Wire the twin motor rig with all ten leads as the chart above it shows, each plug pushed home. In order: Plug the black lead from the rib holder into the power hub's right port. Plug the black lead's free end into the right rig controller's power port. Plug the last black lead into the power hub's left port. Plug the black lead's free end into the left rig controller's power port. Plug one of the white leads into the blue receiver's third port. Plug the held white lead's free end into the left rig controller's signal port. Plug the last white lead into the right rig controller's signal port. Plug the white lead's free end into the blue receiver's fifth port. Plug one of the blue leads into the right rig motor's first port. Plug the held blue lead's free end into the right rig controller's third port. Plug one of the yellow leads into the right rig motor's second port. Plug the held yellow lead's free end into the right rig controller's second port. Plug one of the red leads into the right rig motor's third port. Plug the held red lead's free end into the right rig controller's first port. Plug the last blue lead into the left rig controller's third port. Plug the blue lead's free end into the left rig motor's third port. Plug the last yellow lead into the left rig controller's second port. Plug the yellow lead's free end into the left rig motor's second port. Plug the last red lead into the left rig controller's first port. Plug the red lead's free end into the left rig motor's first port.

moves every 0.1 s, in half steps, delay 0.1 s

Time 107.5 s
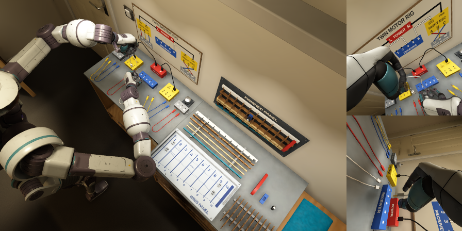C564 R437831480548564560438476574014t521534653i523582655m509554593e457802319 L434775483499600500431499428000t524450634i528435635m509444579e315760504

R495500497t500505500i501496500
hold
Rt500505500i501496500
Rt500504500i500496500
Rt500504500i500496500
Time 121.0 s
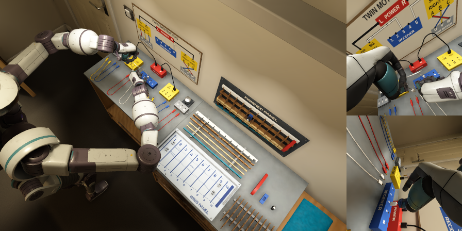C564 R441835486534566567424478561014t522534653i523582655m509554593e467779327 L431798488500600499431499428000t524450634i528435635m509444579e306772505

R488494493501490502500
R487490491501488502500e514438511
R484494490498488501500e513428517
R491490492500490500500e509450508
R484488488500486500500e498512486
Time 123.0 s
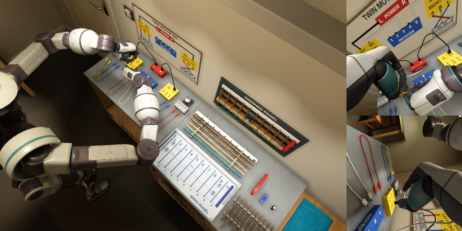C564 R426828492506565576407475528014t522534653i523582655m509554593e463786335 L431798488499600498431498428000t524450634i528435635m509444579e306772505

hold
hold
R502500499
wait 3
R501500502t500503500i500498500
Rt500505500i500496500
R501498502i500496500
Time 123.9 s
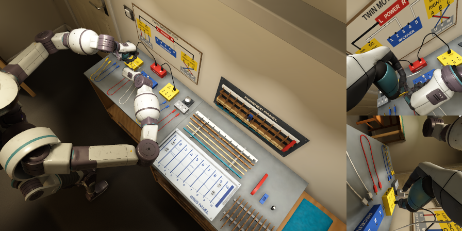C564 R426828492506565576407475528012t522536653i523582655m509554593e463786336 L431798488499600498431498428000t524450634i528435635m509444579e306772505

Rt500504500i500496500
Rt500504500i501496500
Rt500504500i501496500
Rt500504500i501495500
Rt499504500i500496500
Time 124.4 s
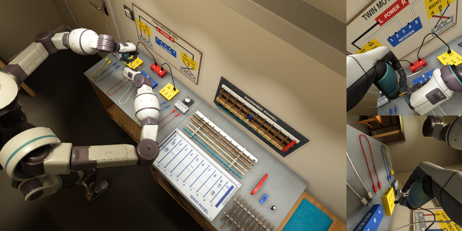C564 R426828493506565576407475528002t522542653i524575655m509554593e463786336 L431798488499600498431498428000t524450634i528435635m509444579e306772505

Rt499504500i500496500
Rt500502499i500498499
Rt501506498i501494498m500500498
Rt502510497i502491497m500499496
Rt501510497i501491497 Lt502486492i503513492
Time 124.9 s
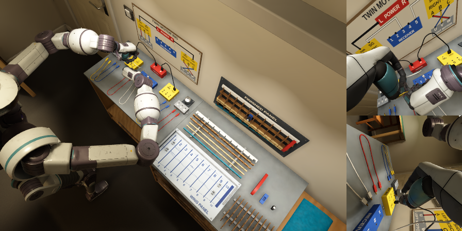C564 R426828493506565576407475528000t521544653i524573655m509555592e463786336 L431798488499600498431498428000t524450634i528435635m509444579e306772505

Rt501510497i501490497m500500496 Lt502492495i502507495m500501503
Rm500500496 Lt501503498i500496498m500500507
Rm500500496 Lt500511501i499489500m500503511
Rm500500496 Lt500512500i498487501m500501510
Lt499509501i498491502m500500507
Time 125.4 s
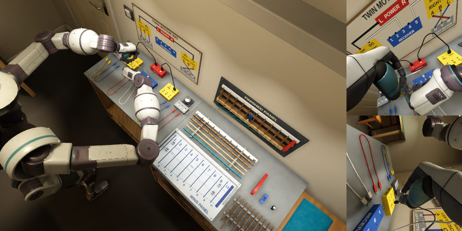C564 R426828493506565576407475528000t521545653i524572655m509554585e463786336 L431798488499600498431498428000t525456633i527428635m509447588e306772505

Rm500500496 Li499497500
hold
Rm500501497
Lt500499500
L500498500
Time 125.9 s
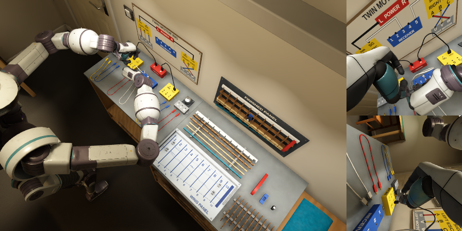C564 R426828493506565576407475528000t521545653i524572655m509555580e463786336 L431798488499600498431498428007t524462634i526422635m509446592e306772505

Rm500501499 L497482503
R497502503 L493464504
R487504512499500498500 L486448508500504500500
R473508527498502494500e502480533 L474442512501508502500
R458512548496502493500e501466558 L452448521500520500500
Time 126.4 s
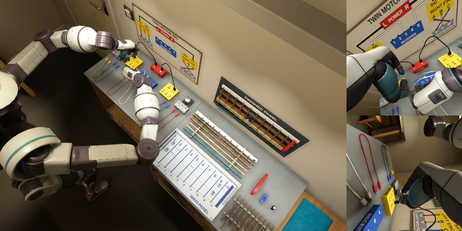C564 R425829494506565576407476528000t521545653i524572655m509556579e463784339 L429790490499600499429498429006t524461634i526422635m509446592e304768506

R456516568495502491500e492466579 L433460526500530500500
R482518587496502493500e480488587 L424474531500536500500
R519514597498502494500e468512589 L423476529500538500500
R545516595e462528582 L426482526498538501500
R555512586e458528577 L428480524498538501500
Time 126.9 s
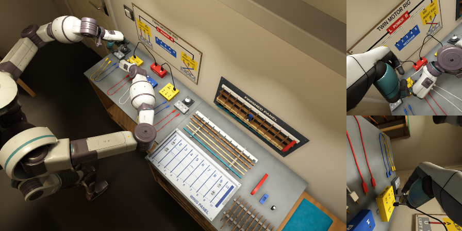C564 R421833515512566574406483530000t521545653i524572655m509556579e457784362 L411780497499600500412499453006t524461634i526422635m509446592e281765510

R545520566e460526562 L426480526498538501500
R529526550e466522548 L425478527498538501500
R516532533 L424480525498536501500
R509530522 L430484523498534501500
R506514513 L446486520498528501500
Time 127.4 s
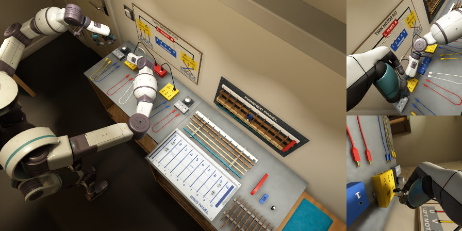C564 R430839530511566574406483530000t521545653i524572655m509556579e448790374 L391775503499600500401499485006t524461634i526422635m509446592e260763509

L462490513498522501500
L481496506e480492497
L494500502
hold
hold
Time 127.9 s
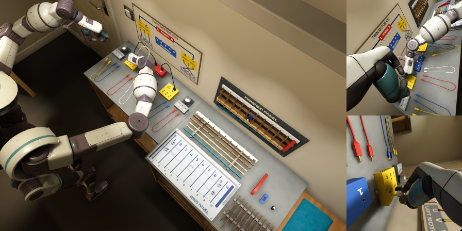C564 R431840531512566574406483530000t521545653i524572655m509556579e447790375 L384773505499600499400499498006t524461634i526422635m509446592e255762509

hold
R500500500
R499502498
R499506498
R500508500
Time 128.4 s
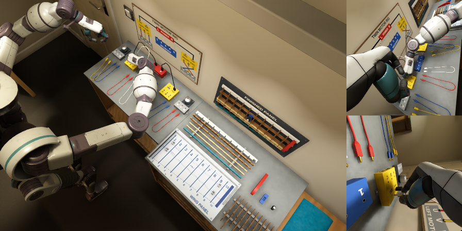C564 R430841531512566574406483530000t521545653i524572655m509556579e447791374 L384773505499600499400499497006t524461634i526422635m509446592e255762509

R500508500
R500508500
R500512500
R502512499
hold
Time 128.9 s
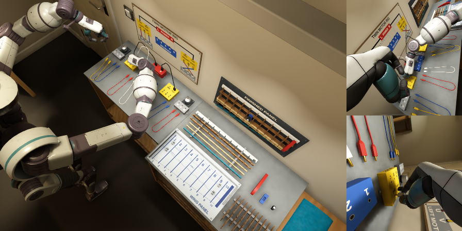C564 R430843531512566574406483530000t521545653i524572655m509556579e446792375 L384773505499600499400499497006t524461634i526422635m509446592e255762509

hold
L501500502
hold
R501504502t503519494i503481493m500499501
Rt505532486i506468485m500499502
R502506501t507538481i508462480m500500501
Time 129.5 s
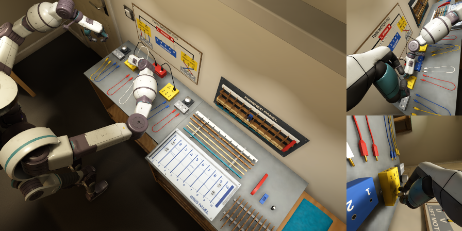C564 R430844531512566574406483530000t521546653i524572655m509555580e446793375 L384773506499600499400499497006t524461634i526422635m509446592e255762509

Rt507538481i508462480m500500499
R502504501i508461480
R502506501t507537482m500500499
R502510501
R504514501
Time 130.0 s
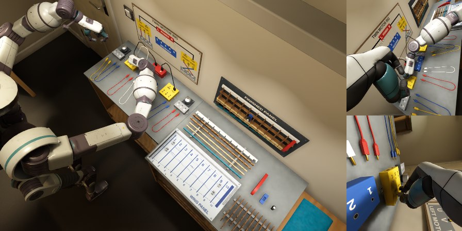C564 R431844531512566574406482530000t521547652i524572655m509555579e445793375 L384773505499600499400499497006t524461634i526422635m509446592e255762509

R506518500
R506522498
R506524498
R508520500
R509522502
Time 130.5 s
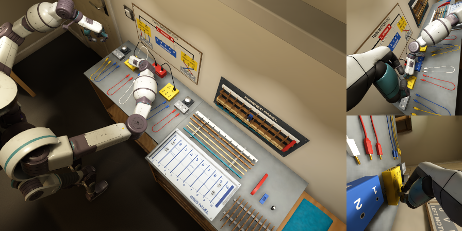C564 R431846531511566575406482530000t520548652i524573655m509555579e444795375 L384773505499600499400499497006t524461634i526422635m509446592e255762509

hold
hold
R505520503
R501514502t510534483
R499506502t508536482
R499502502e507488502
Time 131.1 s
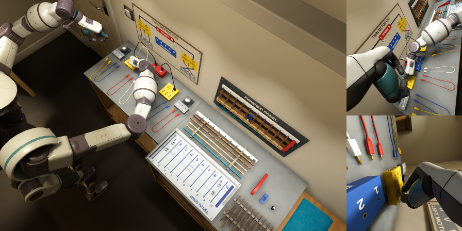C564 R431847531512566575406482531000t519548652i524573655m509555579e445795375 L384773505499600499400499497006t524461634i526422635m509446592e255762509

hold
hold
hold
hold
Rt504519493i504479492
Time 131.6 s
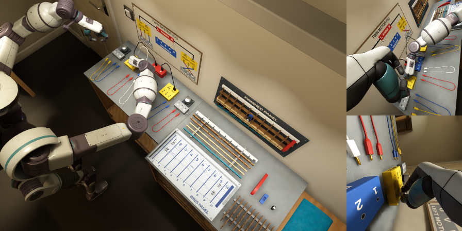C564 R431846531512566574406483531000t519547652i524574655m509555579e445794375 L384773505499600499400499497006t524461634i526422635m509446592e255762509

Rt501500500i500499500
Rt500499500i500501500
hold
Rt500500499
Ri500501500
Rt501496500i499504500m500500501
Rt502489501i498509499m500499506
Rt503487501i499508499m500499505
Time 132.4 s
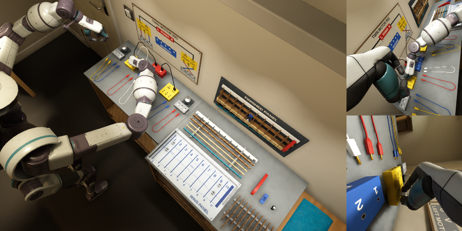C564 R431847531512566574406483530005t519542652i523579655m509555581e445794375 L384773506499600499400499497006t524461634i526422635m509446592e255762509

Rt502492501i500504500m500499509
hold
Ri500499500m500500506
R498496494
R495484483t502499501m499500503
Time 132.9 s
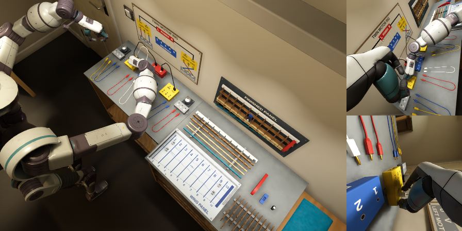C564 R431846531512566574406483530014t521534653i523583655m509554591e446794375 L384773506499600499400499497006t524461634i526422635m509446592e255762509

R488470466
R476462449t500501500
R463458434e548462436
R449458421e550452431
R445460414e547446427
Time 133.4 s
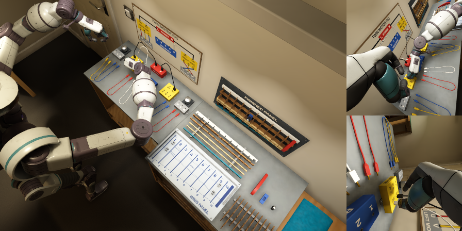C564 R423837516513566574406483531014t521534653i523583655m508554593e457785360 L384773506499600499400499497006t524461634i526422635m509446592e255762509

R450462409498500501500e543440429
R470462407498502501500e542434425
R495466401500506500500e538434418
R523470401500508500500e533442407
R545472405498508501500e523454403
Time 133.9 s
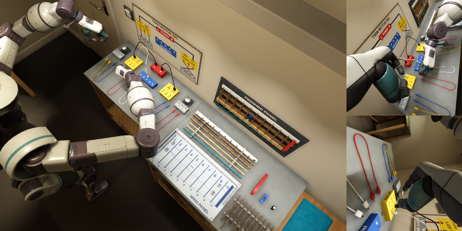C564 R419827491517566574408484536013t521534653i523583655m508554593e468767339 L384773506499600499400499497006t524461634i526422635m509446592e255762509

R556478408498510501500e516466401 L502508493500504500500
R561478411498512501500e511470398 L508522485500508500500
R561480411498512501500e506476396 L513540473500510500500
R562478413500510500500e501478398 L518550463500514500500
R561478411499510498500 L524562453500518500500
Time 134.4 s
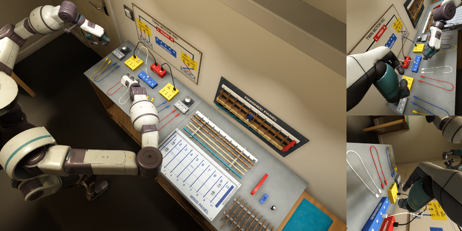C564 R435821466524566571412484545013t521534653i523583655m508554593e471759311 L387780500499600499400499505006t524461634i526422635m509446592e256766508

R561478411498512499500 L527576444500522500500
R561478411498512501500 L528582439500524500500
R562480413498512501500e479490402 L528584439500524500500
R562478413499512498500e475484403 L530582439500524500500
R562478413499512498500e471484402 L530582439500524500500
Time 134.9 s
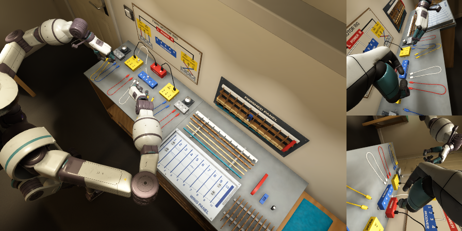C564 R451815442532566567418485554013t521534653i523583655m508554593e466755283 L394801484499600500404499526006t524461634i526422635m509446592e262776507

R561480411500512500500e466488408 L530584439500524500500
R562478413500512500500 L528584439500524500500
R560480413498512499500 L528582439500524500500e534538490
R558480414498510499500 L528584441500524500500
R554480423500510500500 L528586446500522500500
